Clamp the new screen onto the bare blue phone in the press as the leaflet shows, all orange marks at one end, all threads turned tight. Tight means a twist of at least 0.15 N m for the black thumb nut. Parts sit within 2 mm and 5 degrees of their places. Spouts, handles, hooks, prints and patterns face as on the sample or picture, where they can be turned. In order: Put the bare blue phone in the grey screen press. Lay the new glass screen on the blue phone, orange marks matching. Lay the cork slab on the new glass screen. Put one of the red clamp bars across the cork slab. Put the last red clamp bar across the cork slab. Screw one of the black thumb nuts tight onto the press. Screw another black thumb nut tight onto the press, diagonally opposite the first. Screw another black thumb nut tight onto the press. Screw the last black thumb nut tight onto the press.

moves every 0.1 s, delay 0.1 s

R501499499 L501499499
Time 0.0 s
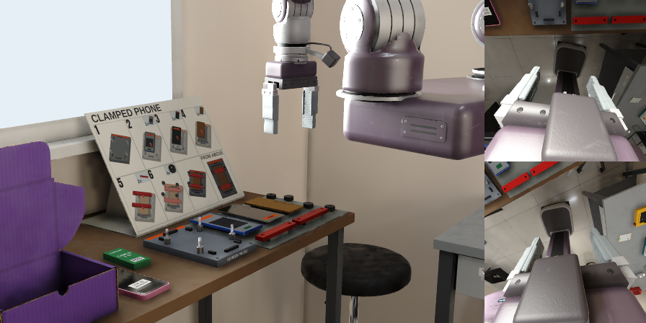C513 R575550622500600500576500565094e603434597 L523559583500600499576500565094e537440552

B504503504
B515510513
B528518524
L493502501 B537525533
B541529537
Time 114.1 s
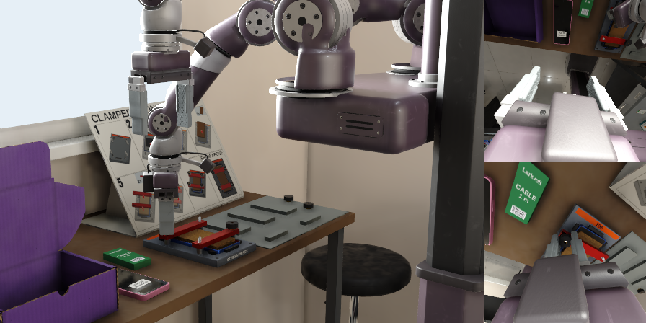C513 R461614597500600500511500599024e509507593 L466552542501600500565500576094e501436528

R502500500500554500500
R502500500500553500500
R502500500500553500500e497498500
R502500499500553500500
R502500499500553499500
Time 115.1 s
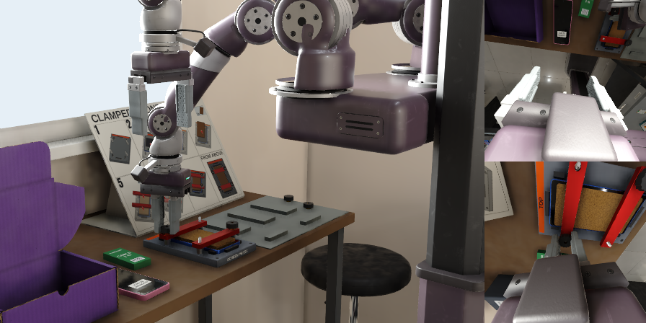C513 R461614597500600500589500454025e508506593 L466552542501600500565500576094e501436528

R501499500500527500490
R501499500500521500490
R502499500500512500500
hold
hold
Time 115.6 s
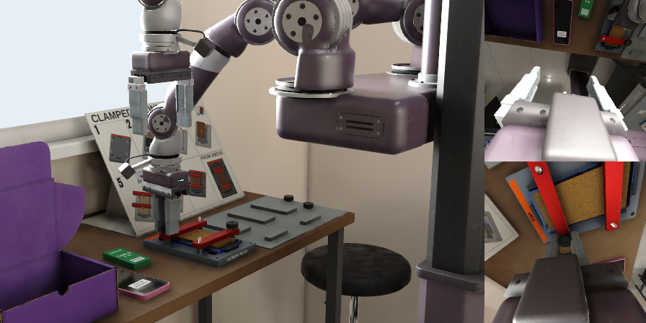C513 R461614597500600500570500429025e508506593 L466552542501600500565500576094e501436528

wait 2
R502499500500513500500
R501499500500525500500
R501499500500525500500
R501499500500521500500
R501499500500513500500
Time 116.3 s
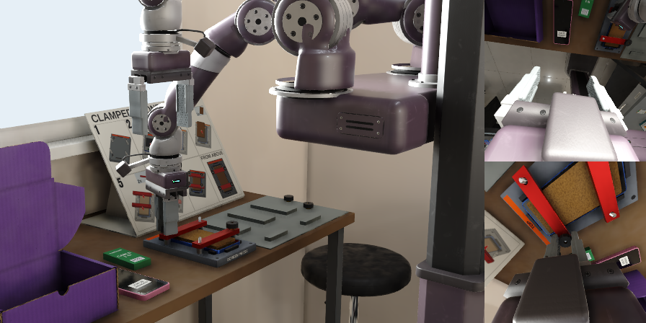C513 R461614597500600500545500411025e508507593 L466552542501600500565500576094e501436528

hold
hold
R501499500500507501500
R501499500500513501500
R502499500500513500500
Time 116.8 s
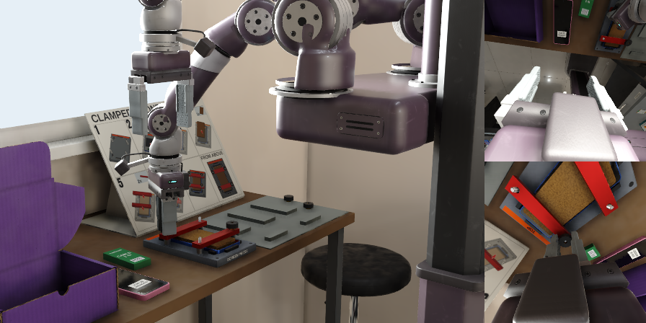C513 R461614597500600500535500407025e508506593 L466552542501600500565500576094e501436528

R502499500500510500500
R501499500500506500500
hold
hold
R501499500500486500510
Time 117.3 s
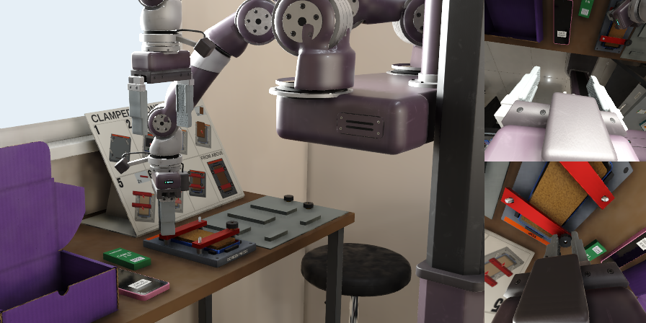C513 R461614597500600500521500402025e508506593 L466552542501600500565500576094e501436528

R501499500500471500500
R502499500500458500500
R502499500500450500500
R501499500499446500500
R501499500499445500500
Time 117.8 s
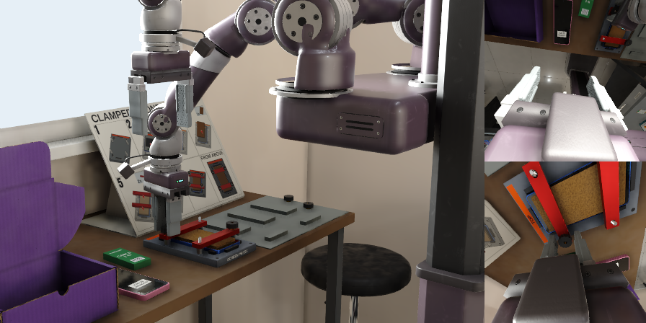C513 R461614597500600501580500440035e509507593 L466552542501600500565500576094e501436528

R502499500500445501500
R502499500500445501500
R501499500500445500500
R501499500500445500500
R502499500500445500500
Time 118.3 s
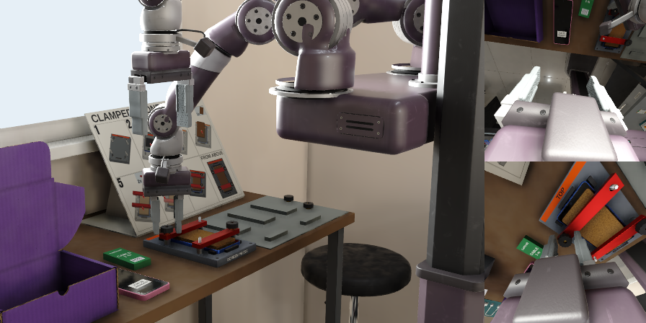C513 R461614597500600500592500540035e509506593 L466552542501600500565500576094e501436528

R502499500500447500500
R502499500500455500500
R501499501500465500500
R501499501500480500500
hold
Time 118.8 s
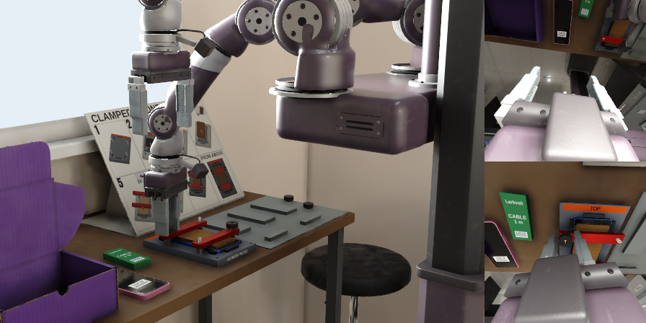C513 R461614597500600500536500593035e509506593 L466552542501600500565500576094e501436528

hold
R502499500500500500482
hold
hold
hold
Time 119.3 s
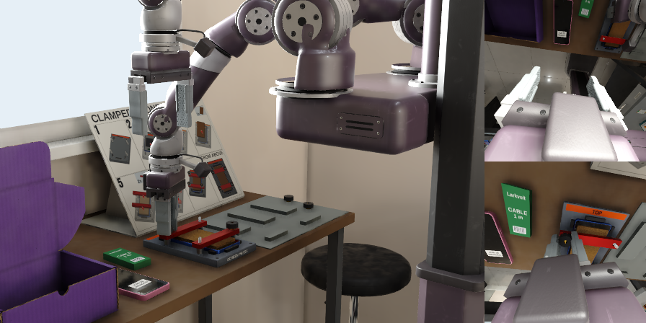C513 R461614597500600500530500595025e509506593 L466552542501600500565500576094e501436528

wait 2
R501499500500514500500
R501499500500528500500
R501499500500529500500
R501499500500522500500
R501499500500513500490
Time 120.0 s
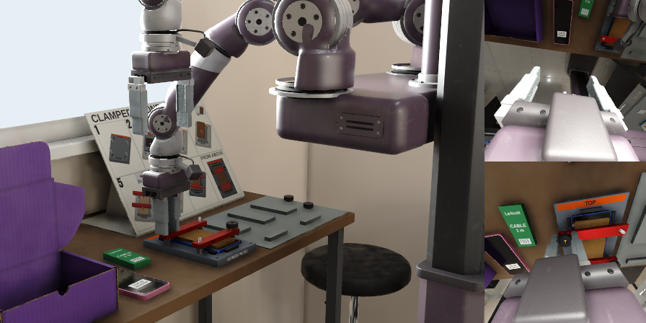C513 R461614597500600500561500579025e509507593 L466552542501600500565500576094e501436528

hold
hold
hold
hold
R501499501500501501514
hold
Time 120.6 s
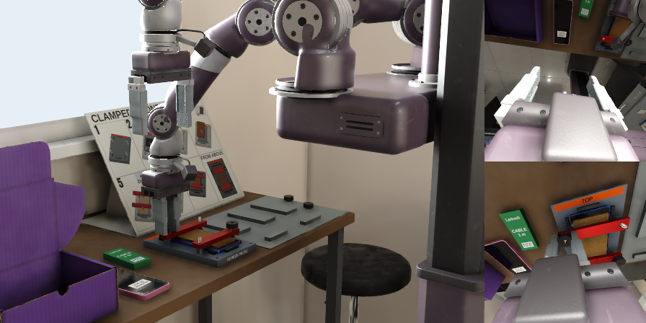C513 R461614597500600500566500575025e509507593 L466552542501600500565500576094e501436528

R502499500500500500500
hold
hold
R501499500
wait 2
R501495500
R501490500
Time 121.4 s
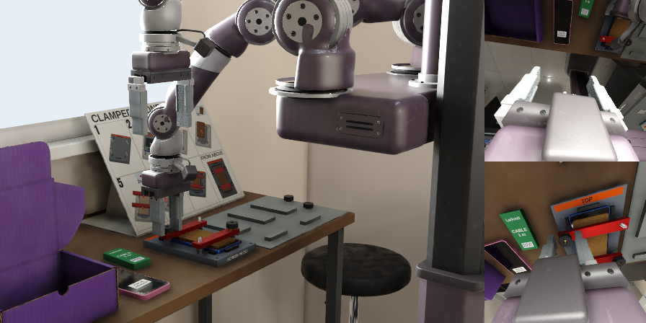C513 R461614597500600500567500575038e509506593 L466552542501600500565500576094e501436528

R502489500
R502490501500500500506
R504494504500498500500
R508496510500495500500
R519498525500488500500
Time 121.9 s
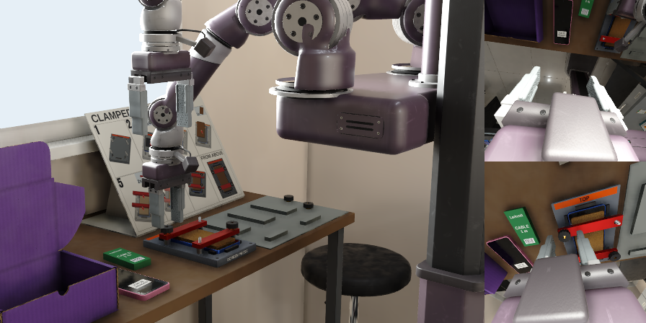C513 R461610598500600500566500575044e509502593 L466552542501600500565500576094e501436528

R529499540500480500500
R538499550500475500500
R542499556500472500500
R542499557500471500500
R542499557501471500500
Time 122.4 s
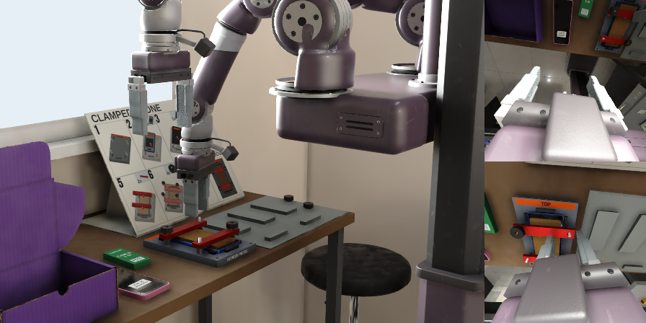C513 R478609619499600499532501595044e514493609 L466552542501600500565500576094e501436528

R541499556501472500500e516491543 Le501500500
R541499556501472499500
R542499557501471499500
R543500558501470500500
R544500559501470500500
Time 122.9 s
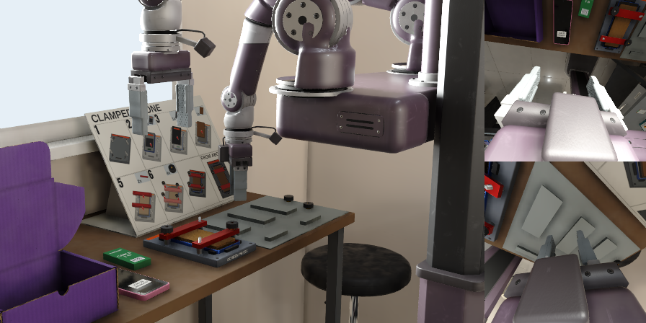C513 R504609653499600499472501596044e529489637 L466552542501600500565500576094e501436528

R543499558501471500500
R540499553501473499500
R535500548501476499500
R529500541501479500500
R523501532501484500500
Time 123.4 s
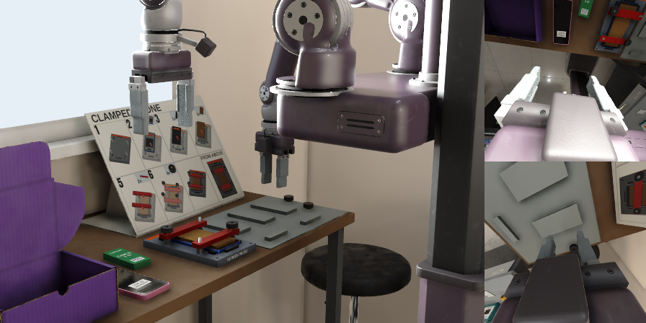C513 R526610682500600499429500570044e546492654 L466552542501600500565500576094e501436528

R517504522501489499500
R511508514501493500500
R506509507501496500500
R502507503
R500504500
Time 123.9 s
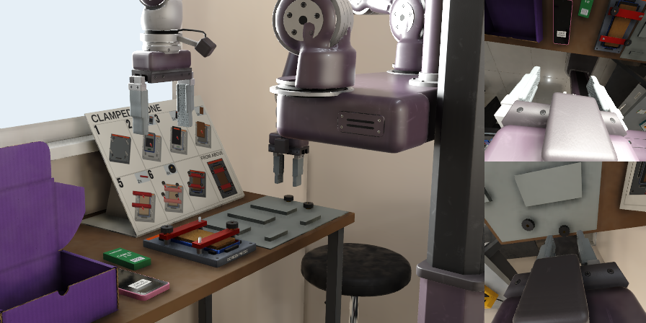C513 R533613690500600499418500558044e550497657 L466552543501600500565500576094e501436528

R500501499
hold
hold
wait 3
R500499499
R500499498
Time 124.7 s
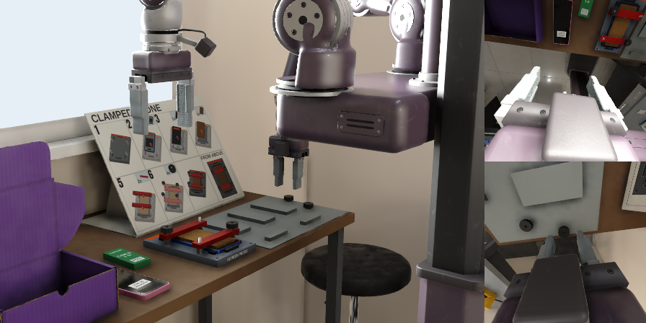C513 R533614691500600500418500558044e550498657 L466552542501600499565500576094e501436528

hold
R500499499
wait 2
R501502499
R502506498
R503511498
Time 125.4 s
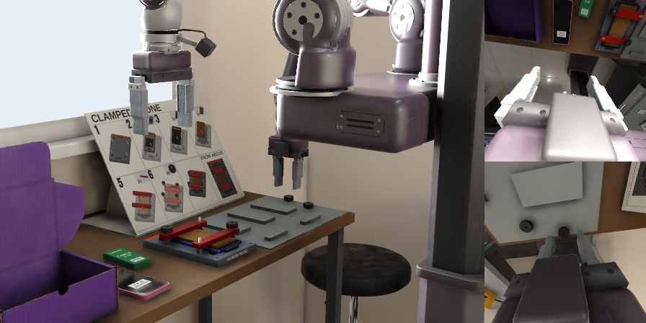C513 R532615690500600500418500558044e550499657 L466552542501600499565500576094e501436528

R503515498
R502514499
R501509499
R500505499
R500503499
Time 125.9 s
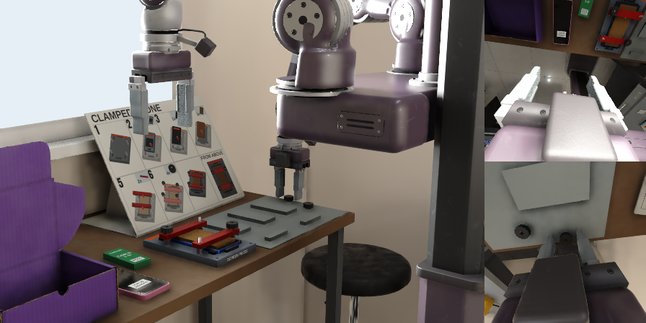C513 R533622690500600500418500558044e550506658 L466552543501600499565500576094e501436528

hold
hold
R501499499500500500473
hold
hold
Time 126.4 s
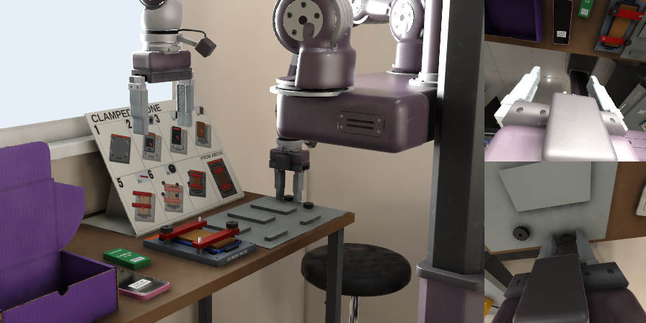C513 R533623690500600500418500558027e550506658 L466552542501600499565500576094e501436528

hold
hold
hold
R500499500501500500490
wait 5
R501494499
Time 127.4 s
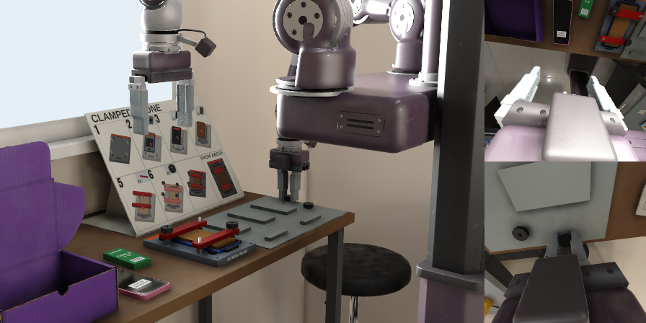C513 R533623690500600501418500558024e550506657 L466552542501600499565500576094e501436528

R501488499
R500478499499500500500
R499470498499499500500
R495465491500495500500
R488465482500488500500
